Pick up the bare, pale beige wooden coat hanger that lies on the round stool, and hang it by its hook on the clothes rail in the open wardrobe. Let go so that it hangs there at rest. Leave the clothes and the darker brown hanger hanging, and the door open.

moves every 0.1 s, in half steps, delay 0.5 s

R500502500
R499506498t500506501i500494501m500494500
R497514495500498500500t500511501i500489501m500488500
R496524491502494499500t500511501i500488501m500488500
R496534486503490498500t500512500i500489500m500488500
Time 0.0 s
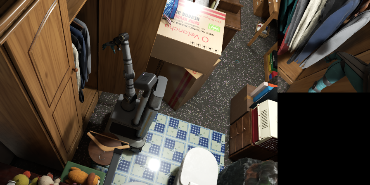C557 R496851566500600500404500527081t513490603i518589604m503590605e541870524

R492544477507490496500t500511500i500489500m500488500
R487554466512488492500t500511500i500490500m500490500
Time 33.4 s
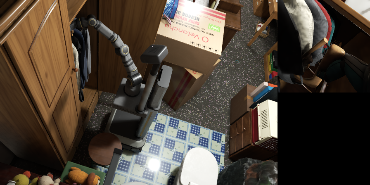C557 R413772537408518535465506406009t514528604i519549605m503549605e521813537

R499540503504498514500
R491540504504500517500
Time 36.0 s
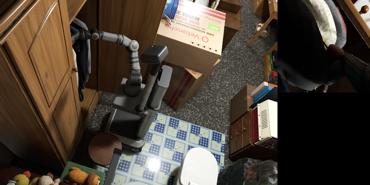C557 R415790537407494535464504407029t513518604i518560605m503559605e540818554

R561490483t500504500i501496500
R576490478t500505500i500495500
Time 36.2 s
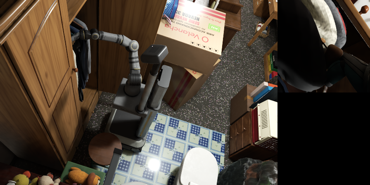C557 R415790537407494535464504407035t513515604i517564604m503560605e540818554

R593490474i500497500
R607490469t500503500
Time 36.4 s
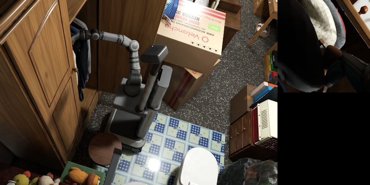C557 R417789536407494535464504407038t513512604i517566605m504561605e542817554

R617488467
R624488465
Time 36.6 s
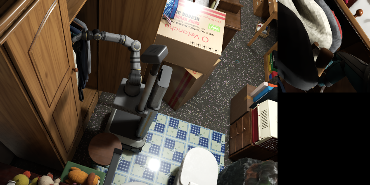C557 R421789535407494535464504407038t513513605i518565605m504561605e544817554

R624488465
R611488469
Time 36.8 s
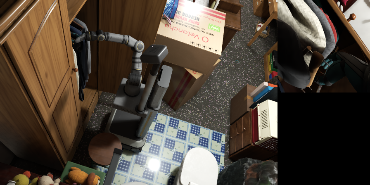C557 R430787533407494535464504407032t513516605i518561605m504561605e555815553

R593490474
R559494484
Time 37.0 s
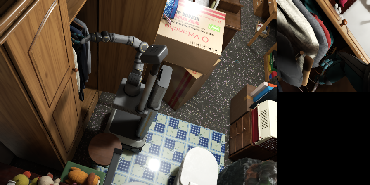C557 R437786531407494536464504407031t513517605i518561605m504561605e559815552

R529498493
hold
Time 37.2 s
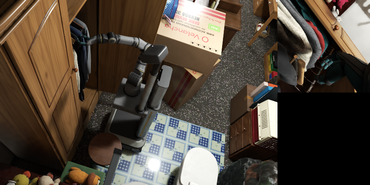C557 R448785528407494536464504407031t513518605i518561605m504561605e568816551

R500502500
hold
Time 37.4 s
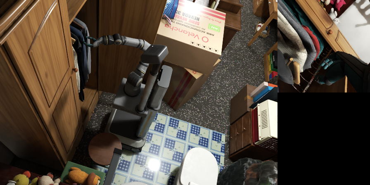C557 R458784525407494536464504407030t513518605i518561605m504561605e577818549

hold
hold
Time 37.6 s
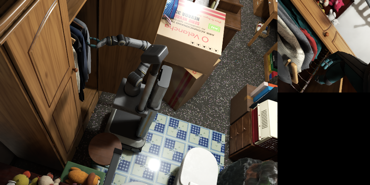C557 R463783523407494536464504407030t513518605i518561605m504561605e582820548

hold
hold
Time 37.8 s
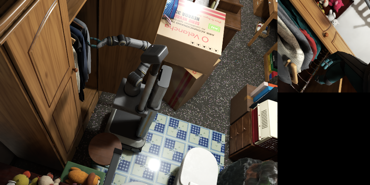C557 R463783523407494535464504407030t513518605i518561605m504561605e582821548

hold
hold
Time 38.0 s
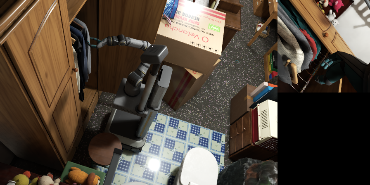C557 R463783523407494535464504407030t513518605i518561605m504561605e582821548

hold
hold
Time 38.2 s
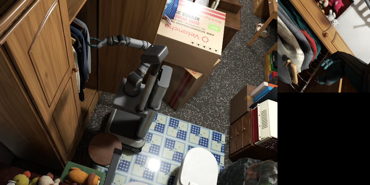C557 R463783523407494535464504407030t513518605i518561605m504561605e582821548

hold
hold
